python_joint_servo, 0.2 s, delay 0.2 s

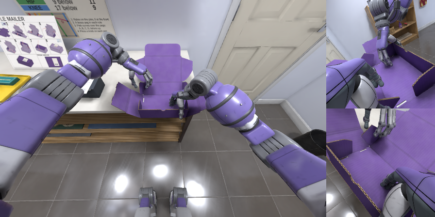R joints 59 29 -42 109 44 -87 31, 457 -64 34, -31 8 -95, 89 38 -26, 91, tips 16 -5 124, 21 101 125, 4 101 126, -13 101 122. L joints 93 20 -54 42 98 -91 -75, 576 112 86, -18 -7 -98, 6 99 -8, 47, tips 15 -14 124, 20 -72 125, 4 -80 125, -12 -79 121. Torso joints 427. Base. Head 0 56. Camera 158 0 492, 56 0 -83, 0 -100 0
right.servo_j([1.024, 0.514, -0.730, 1.903, 0.762, -1.514, 0.543])
right.gripper.move(0.091)
right.move_thumb(0.016, -0.005, 0.124)
right.move_index(0.021, 0.101, 0.125)
right.move_middle(0.004, 0.101, 0.126)
right.move_ring(-0.013, 0.101, 0.122)
left.servo_j([1.616, 0.353, -0.943, 0.737, 1.714, -1.583, -1.316])
left.gripper.move(0.047)
left.move_thumb(0.015, -0.014, 0.124)
left.move_index(0.020, -0.072, 0.125)
left.move_middle(0.004, -0.080, 0.125)
left.move_ring(-0.012, -0.079, 0.121)
torso.move(0.427)
base.move(0.000, 0.000, 0.000)
head.move(0.001, 0.978)

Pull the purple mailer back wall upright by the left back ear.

right.servo_j([1.026, 0.506, -0.739, 1.867, 0.785, -1.530, 0.533])
right.gripper.move(0.088)
right.move_thumb(0.015, -0.003, 0.125)
right.move_middle(0.003, 0.099, 0.128)
left.servo_j([1.590, 0.347, -0.942, 0.721, 1.703, -1.563, -1.345])
left.gripper.move(0.035)
left.move_thumb(0.015, -0.020, 0.124)
left.move_index(0.021, -0.066, 0.125)
left.move_middle(0.004, -0.071, 0.125)
left.move_ring(-0.012, -0.071, 0.121)
